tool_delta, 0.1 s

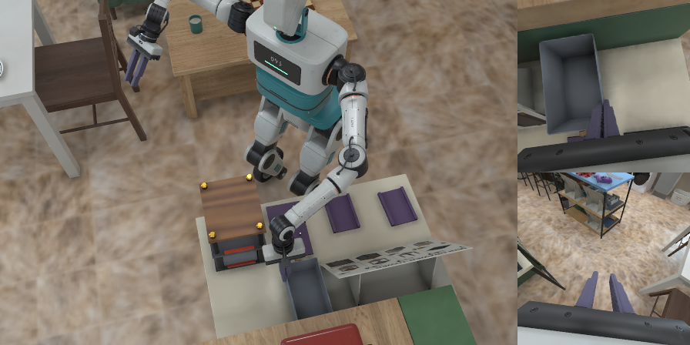R -501 1496 1301, -45 77 -45, -71 0 71, 28. L 38 1750 652, 5 97 -23, -98 0 -21, 3. Base. Camera 1819, -3 85 52, 100 3 0

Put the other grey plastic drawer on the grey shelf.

L501500496500500500498 B500500500
